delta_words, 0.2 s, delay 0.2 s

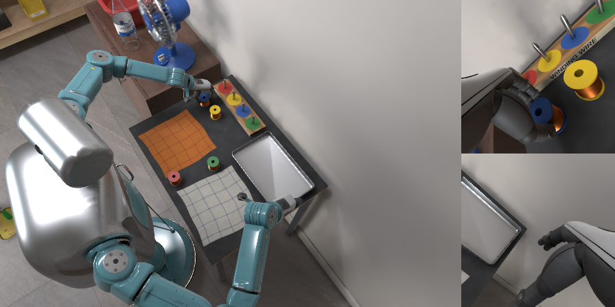R 145 1039 321, 0 100 0, 84 0 54, 96, tips 15 -12 123, 21 106 124, 4 106 125. L -138 1209 909, 0 100 0, -84 0 -54, 35, tips 15 -20 124, 21 -71 125, 4 -70 125. Base. Camera 1250, -1 89 46, 100 2 0

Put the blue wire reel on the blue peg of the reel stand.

L up 10 close 17t504461486i498527491m501514495 B500500500
